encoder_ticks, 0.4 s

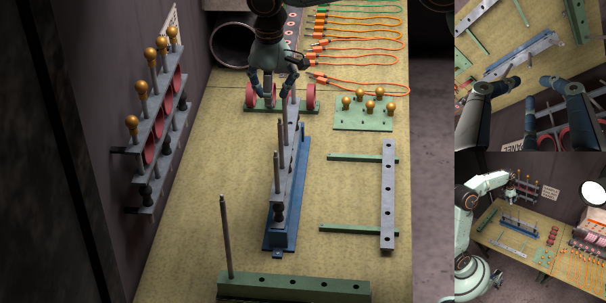R joints 8 22 77 1 73 -37, 535 -72 353, 2 0 -100, 87 49 1, 37, tips 0 -27 146, 23 13 147, -23 13 147. Torso joints 289. Base. Camera 322 1302 1319, 18 -76 -63, -98 -17 -8
2138,2297,2930,2060,2876,1623,37,0,-27,146,23,13,147,-23,13,147,289,0,0,2048

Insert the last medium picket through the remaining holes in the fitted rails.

2023,2343,2860,2046,2906,1740,37,0,-27,146,22,13,147,-23,13,147,289,0,0,2048
